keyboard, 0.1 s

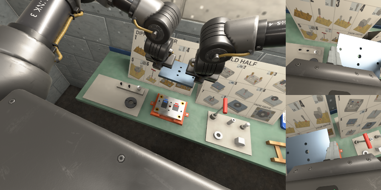R 244 469 384, 25 87 43, 90 -4 -44, 0. L 87 469 457, 18 87 46, 91 4 -42, 0. Base. Head 25 58. Camera 731, 0 85 53, 100 0 0

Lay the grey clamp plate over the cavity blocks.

B 1 0 0.0
